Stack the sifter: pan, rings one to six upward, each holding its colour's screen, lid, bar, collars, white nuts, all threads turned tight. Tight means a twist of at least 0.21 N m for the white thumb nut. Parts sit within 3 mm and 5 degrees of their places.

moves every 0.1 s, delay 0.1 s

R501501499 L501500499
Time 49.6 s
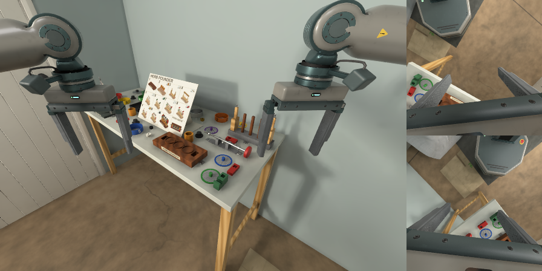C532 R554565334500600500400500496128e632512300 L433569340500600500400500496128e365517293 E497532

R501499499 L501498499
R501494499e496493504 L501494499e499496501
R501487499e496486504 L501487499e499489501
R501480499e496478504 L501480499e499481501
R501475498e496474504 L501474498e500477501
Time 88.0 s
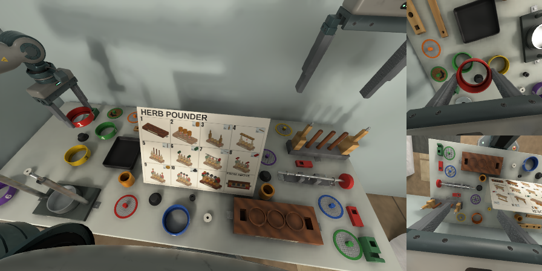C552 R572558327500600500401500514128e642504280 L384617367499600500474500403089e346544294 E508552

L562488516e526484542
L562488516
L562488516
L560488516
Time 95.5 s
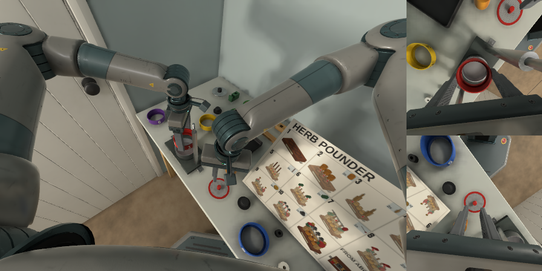C552 R516636308500600500402500519031e591539330 L482633349500600500481500402089e400544344 E508552

R499540499e495532504 L498524496
R500540499e497532503 L499520499
R500532499 L500514499
R500524498 L501510499
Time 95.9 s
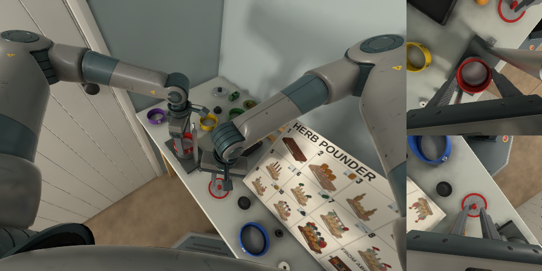C552 R515649308500600500402500519031e589549331 L481641348500600500481500402089e400549344 E508552

R500513499 L501505498
hold
hold
R501499499500500500479
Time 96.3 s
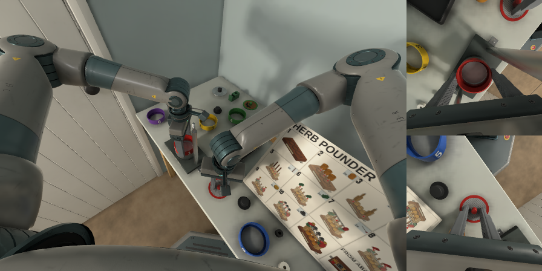C552 R515654308500600500402500519031e588552331 L481643348500600500481500402089e401550344 E508552

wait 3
R500499499
R500499499500500500495
hold
hold
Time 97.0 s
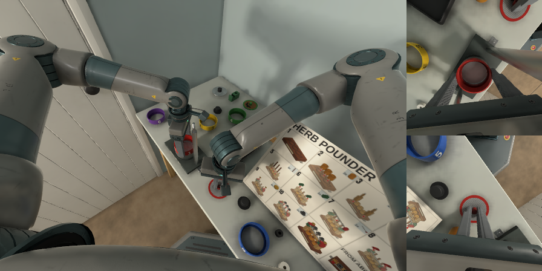C552 R515654308500600500402500519014e588552331 L481643348500600500481500402089e401550344 E508552

hold
hold
L500500499
hold
hold
L500500499500500500514
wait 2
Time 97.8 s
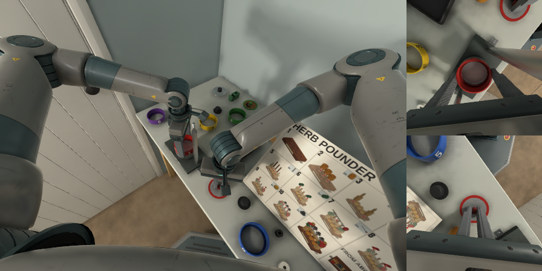C552 R515654308500600500402500519014e588552331 L481643348500600500481500402103e400550344 E508552

hold
R501491499 L501490499
R501478499501500501500 L501476499
R501461502 L501461504e497475498
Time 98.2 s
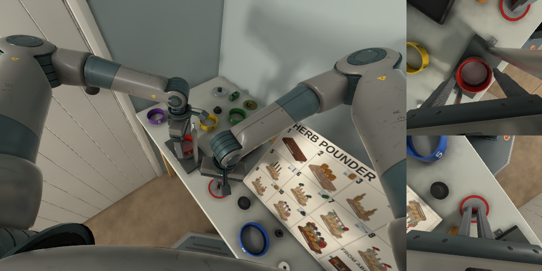C552 R515651308500600500402500519014e589550331 L481640348500600500481500402103e400548343 E508552

R502448506 L501451513e499469498
R504445517 L502451529e500470498
R507451531 L503459544
R510465545 L503473556500500500503
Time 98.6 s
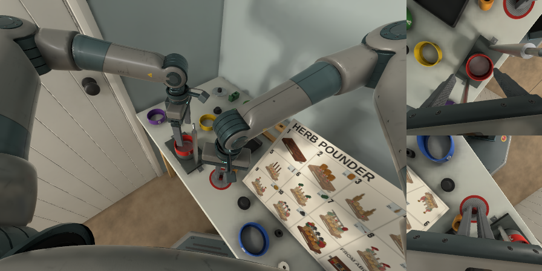C552 R516633314500600501402499519014e594535329 L482624358500600500481500402103e400538343 E508552

R513477555 L504484563
R510488560e513495494 L504496564
R504495562e503499499 L504506564
R490498557 L504513562
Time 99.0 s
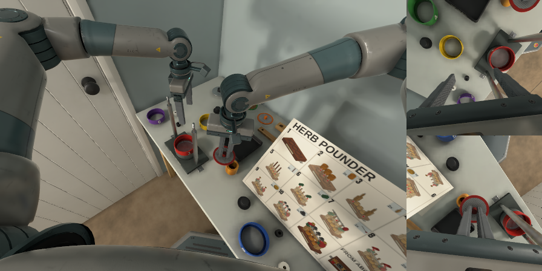C552 R519627334499600500402499519014e599531325 L483621380500600499481499402106e406539345 E508552

R472499548 L503518559
R454499533 L503520551
R442499519501501500500 L502518542
R437499507 L501513528
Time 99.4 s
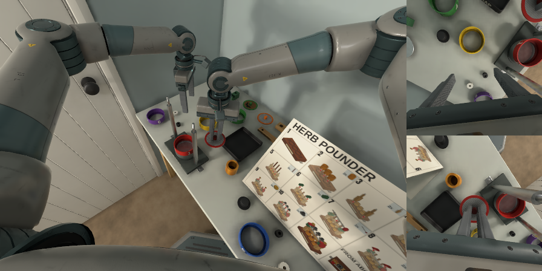C552 R506627348500600500402500519014e585533330 L484628399500600499481499402106e416545348 E508552

R438499501e441506511 L500507514
R445499498e448503507
R455499498e458503504 L501500500
R469499498e472504502
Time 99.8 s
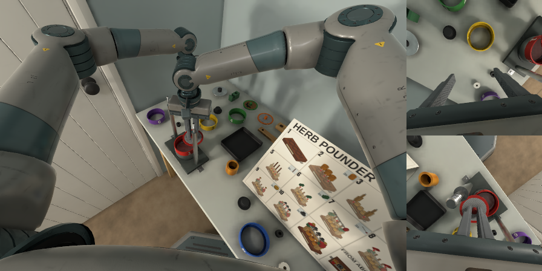C552 R486627348500600500402500520014e566534333 L484630403500600500481500402106e419547349 E508552

R484499499e487504501
Re495505501
hold
hold
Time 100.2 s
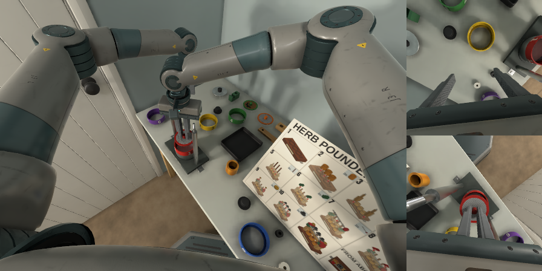C552 R482627348500600500402500520014e562535333 L484630403500600500481500402106e419547349 E508552

hold
R500512499
R499524498
R499530498
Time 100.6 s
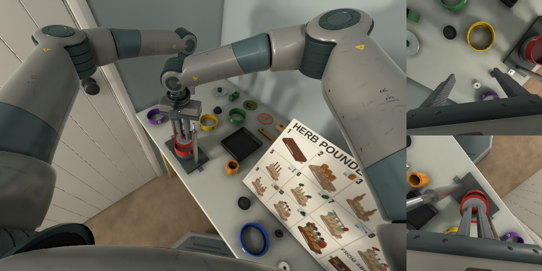C552 R482631349500600500402500520014e562538334 L484630403500600500481500402106e419547349 E508552

R500526499
R500521499
R501517498
R501513498
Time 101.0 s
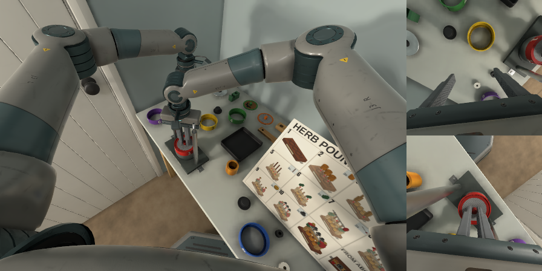C552 R482640348500600500402500520014e561543334 L484630403500600500481500402106e419547349 E508552

R501509499
R501505499
hold
hold
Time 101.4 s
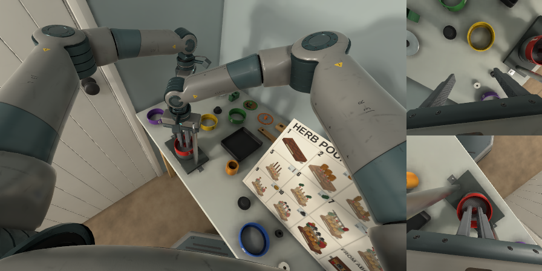C552 R482642348500600500402500520014e560545334 L484630403500600500481500402106e419547349 E508552

R501500499500500500514
hold
hold
hold
R500491498
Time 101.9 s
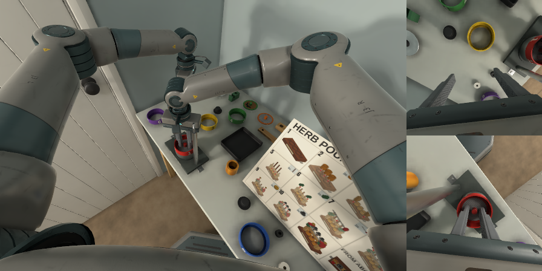C552 R482643348500600500402500520028e560545334 L484630403500600500481500402106e419547349 E508552

R501476498
R510465500500501500500
R528463502500503500500
R546471504500506500540e542478495
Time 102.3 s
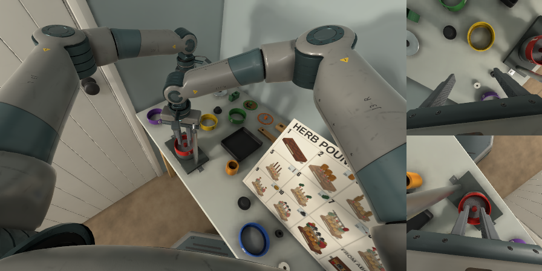C552 R483635348500600500402500520028e565539334 L484630403500600500481500402106e419547349 E508552

R560482506500508500540e555483492
R566491507500508500540e557491490 L506500496
R568497507499508500540e560496487 L514503490
R568498507499509500538 L525505484500500501500
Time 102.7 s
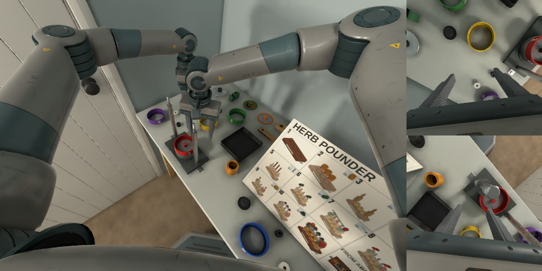C552 R504629351500600501404499529082e585534330 L485630403500600500481500402106e420547349 E508552

R568498507500509499500 L534508478e523503504
R568498506500509499500 L540509476e529503505
R568499506500509499500 L540509475
R567498506500509500500 L536508478
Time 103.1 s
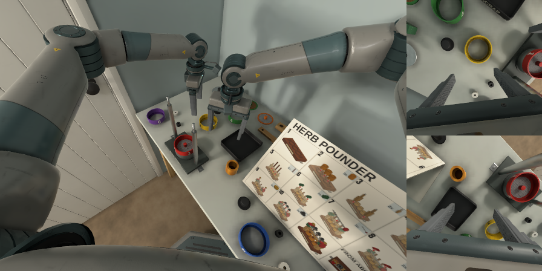C552 R527628354500600500408500539106e605533323 L497633395499600500481500402106e428547351 E508552

R567499506500509500500 L529507482
R567498507500508500500 L520505487
R567499507500509499500e541501472
R567498507500509499500
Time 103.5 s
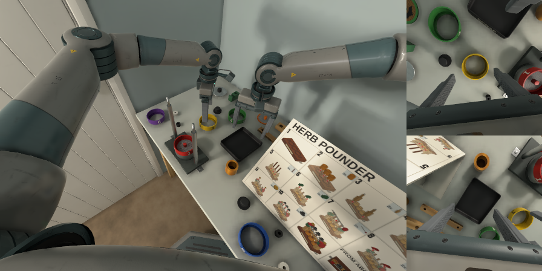C552 R551628356499600500413499549106e623534312 L506636390499600500481500402106e433549351 E508552

R566498507500509499500
R566498506500509499500
R566499504500509499500
R566500498500508500500e530503469
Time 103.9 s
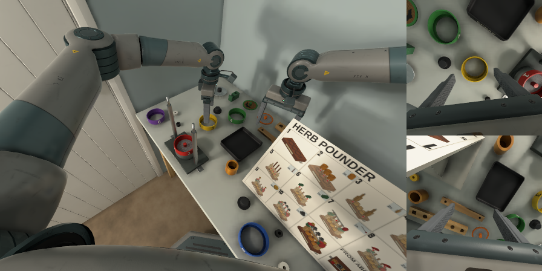C552 R575628359500600500419500559106e636535301 L507636389499600500481500402106e433549351 E508552

R566500491500508500500
R563500481500509500500
R559501471500509499500
R553502462500509499500
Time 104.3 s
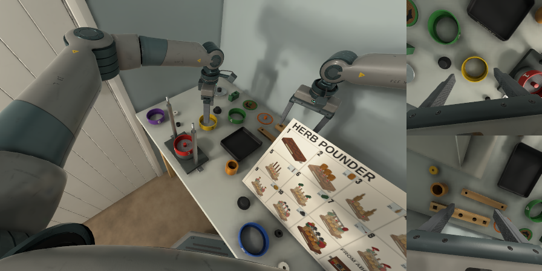C552 R598628355499600500426499567106e648536286 L507636390499600500481500402106e433549351 E508552

R548503455500509499500
R545504451500509499500e528507446
R543504448500509499500e526507442
R543504448500508500500
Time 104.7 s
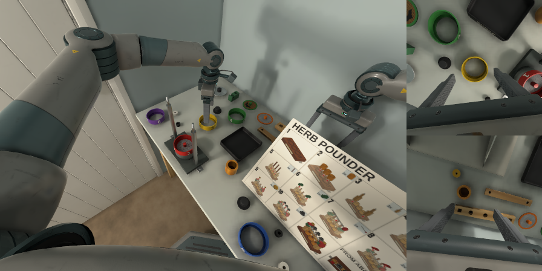C552 R616630340500600501433499575106e659539266 L506636390499600500481500402106e432549352 E508552

R542504447499508500500
R543504448499509500500
R542504448499509499500 L499499499
R543504448499509499500
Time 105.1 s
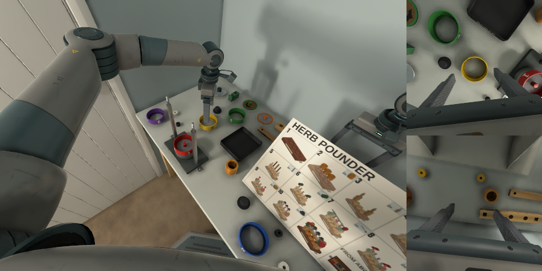C552 R632631322499600501442499581106e665545242 L506636390499600500481500402106e432549352 E508552

R542503448499509500500
R543504448500509500500
R543504448500509500500
R543504448500508499500
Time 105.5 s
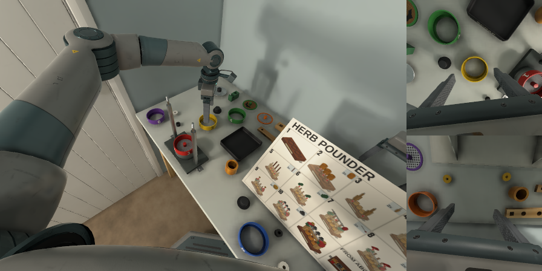C552 R647633304499600501451499587106e666552218 L506636390499600500481500402106e432549352 E508552

R543504448499508499500
R542504449499509499500e488522449
R540504451499509499500
R535503456500508499500
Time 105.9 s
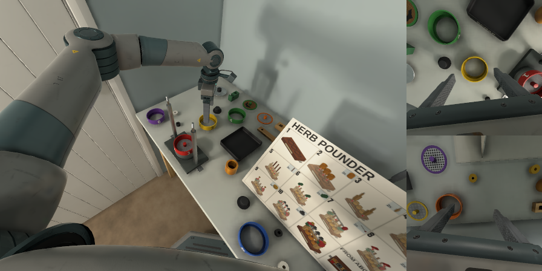C552 R663635286500600500461500592106e662561198 L506636390499600500481500402106e432549352 E508552

R529502463500506500500
R520501474
R510500487499502499500
hold
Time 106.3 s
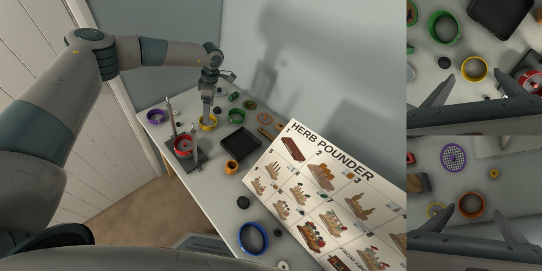C552 R672637274499600501467499594106e658564189 L506636390499600500481500402106e432549352 E508552

hold
R499499499500500500500
hold
hold
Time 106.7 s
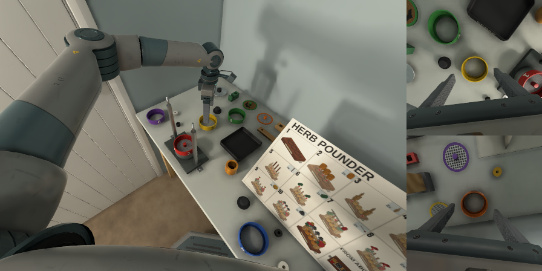C552 R673637273500600500467500594106e658564189 L506636390499600500481500402106e432549352 E508552

hold
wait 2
R498498500 L498499500
R497498500
hold
